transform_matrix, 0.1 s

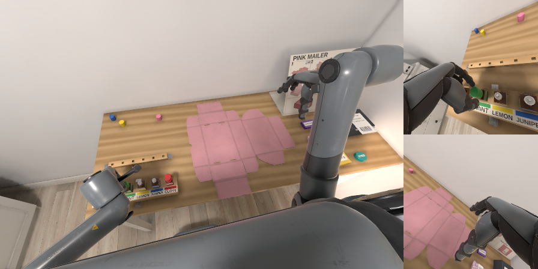R 436 -382 321, 0 0 -100, 100 0 0, 96, tips 17 -13 122, 29 106 123, 6 107 125, -18 107 121. L 366 233 96, -8 -7 -99, -80 -59 10, 18, tips 16 -22 123, 26 -70 125, 6 -44 75, -13 -40 66. Base. Camera 119 -15 711, 54 -12 -83, -21 -98 0
right matrix: 0.000 1.000 0.000 0.436 1.000 0.000 0.000 -0.382 0.000 0.000 -1.000 0.321; gripper: 0.096; thumb: 0.017 -0.013 0.122; index: 0.029 0.106 0.123; middle: 0.006 0.107 0.125; ring: -0.018 0.107 0.121
left matrix: 0.596 -0.799 -0.079 0.366 -0.803 -0.592 -0.068 0.233 0.008 0.104 -0.995 0.096; gripper: 0.018; thumb: 0.016 -0.022 0.123; index: 0.026 -0.070 0.125; middle: 0.006 -0.044 0.075; ring: -0.013 -0.040 0.066
base: 0.000 0.000 0.000

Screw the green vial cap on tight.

left matrix: 0.858 -0.510 -0.051 0.364 -0.513 -0.854 -0.084 0.230 -0.001 0.099 -0.995 0.092; gripper: 0.012; thumb: 0.016 -0.026 0.123; index: 0.025 -0.065 0.125; middle: 0.006 -0.044 0.074
